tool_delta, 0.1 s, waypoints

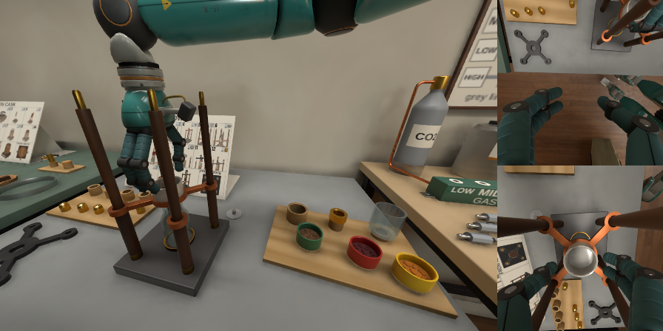R -161 139 288, 1 100 1, -24 1 -97, 67, tips 0 -43 146, 12 42 147, -12 42 147. L -330 12 139, -1 100 0, 97 1 -22, 51, tips 0 35 146, 12 -34 147, -12 -33 147. Base. Head -41 23. Camera 1074, 0 39 92, 100 0 0

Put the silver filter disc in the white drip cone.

R500500500500500500499t500502500i500498500m500498500 L500501501499500500501t500500500i500501500m500500500 B500500501 E502500
